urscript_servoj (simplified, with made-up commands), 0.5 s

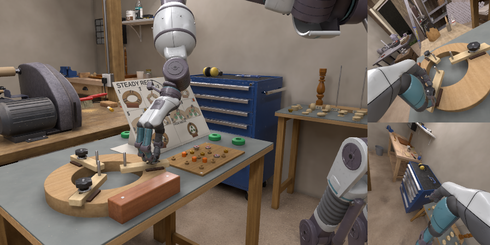R joints 113 22 -60 113 67 -115 78, 599 53 573, 0 0 -100, 100 0 0, 119, tips 21 -14 152, 30 130 154, 6 130 155. L joints -38 127 -66 126 6 -18 -105, -81 713 80, -1 0 -100, 87 -49 0, 29, tips 25 -33 153, 33 -84 154, 8 -82 154. Torso joints 518. Base. Camera -887 663 373, 97 -5 -24, -5 -100 0
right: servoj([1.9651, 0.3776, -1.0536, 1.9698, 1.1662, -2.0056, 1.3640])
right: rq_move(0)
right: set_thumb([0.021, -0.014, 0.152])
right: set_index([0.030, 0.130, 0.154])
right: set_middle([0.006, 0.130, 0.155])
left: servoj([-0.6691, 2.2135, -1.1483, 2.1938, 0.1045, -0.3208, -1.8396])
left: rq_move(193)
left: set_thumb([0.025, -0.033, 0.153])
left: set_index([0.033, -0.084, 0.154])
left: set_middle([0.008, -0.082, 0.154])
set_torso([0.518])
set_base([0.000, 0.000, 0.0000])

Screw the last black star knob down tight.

right: servoj([1.9664, 0.3757, -1.0540, 1.9702, 1.1661, -2.0071, 1.3656])
left: servoj([-0.6514, 2.1939, -1.1691, 2.2108, 0.0299, -0.4200, -1.8762])
left: rq_move(224)
left: set_thumb([0.017, -0.058, 0.145])
left: set_index([0.032, -0.073, 0.151])
left: set_middle([0.009, -0.074, 0.151])
set_base([0.000, 0.000, 0.0002])
